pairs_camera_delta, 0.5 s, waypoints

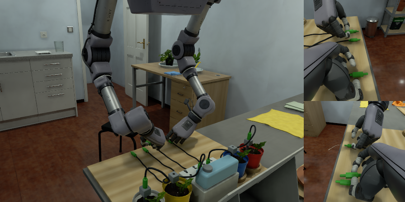R -10 189 961, -29 70 65, 92 1 39, 1, tips 13 33 108, 21 54 110, 5 43 64, -12 41 57, -27 39 52. L 97 177 1053, -31 67 67, 66 -36 66, 18, tips 15 -23 108, 23 -70 109, 5 -43 74, -11 -40 66, -27 -38 59. Base. Camera 541, 1 -95 -32

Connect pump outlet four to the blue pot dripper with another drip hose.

R: position x=-7 y=+1 z=-7 rotation rx=-0.3 ry=+0.0 rz=+0.0 grip=-1 thumb thumb_x=+3 thumb_y=+7 thumb_z=-3 index index_x=+0 index_y=-7 index_z=-4 middle middle_x=+0 middle_y=+1 middle_z=-1 ring ring_x=+0 ring_y=+1 ring_z=-1 little little_x=+0 little_y=+1 little_z=-2 | L: position x=-8 y=+2 z=-4 grip=+1 thumb thumb_x=+0 thumb_y=+0 thumb_z=+0 index index_x=+0 index_y=+0 index_z=+0 middle middle_x=+0 middle_y=+0 middle_z=+0 ring ring_x=+0 ring_y=+0 ring_z=+0 little little_x=+0 little_y=+0 little_z=-1 | base forward=+0 left=+0 turn_left=+0.0
